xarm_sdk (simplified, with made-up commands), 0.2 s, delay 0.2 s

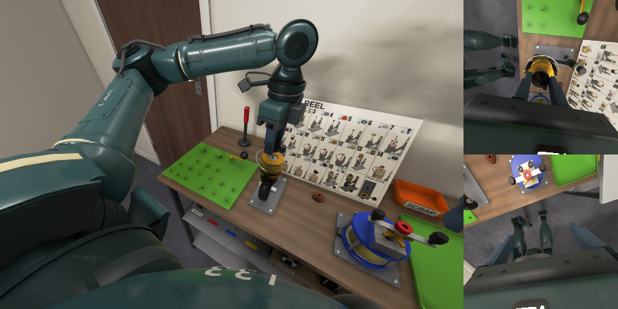R 317 -155 317, 0 0 -100, 0 -100 0, 110. L 414 160 246, 0 1 -100, 100 -4 0, 34. Base. Head 37 40. Camera 97 50 483, 61 46 -64, 60 -80 0
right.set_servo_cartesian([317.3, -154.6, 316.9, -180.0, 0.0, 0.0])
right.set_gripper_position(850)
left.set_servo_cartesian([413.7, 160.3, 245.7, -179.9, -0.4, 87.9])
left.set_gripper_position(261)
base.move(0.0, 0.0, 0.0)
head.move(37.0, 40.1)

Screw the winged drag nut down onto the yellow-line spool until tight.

right.set_servo_cartesian([317.1, -154.0, 316.8, -180.0, 0.0, 0.0])
left.set_servo_cartesian([416.2, 154.8, 239.8, -180.2, -0.1, 89.9])
left.set_gripper_position(11)
base.move(-0.1, 0.2, 0.0)
head.move(36.9, 40.1)
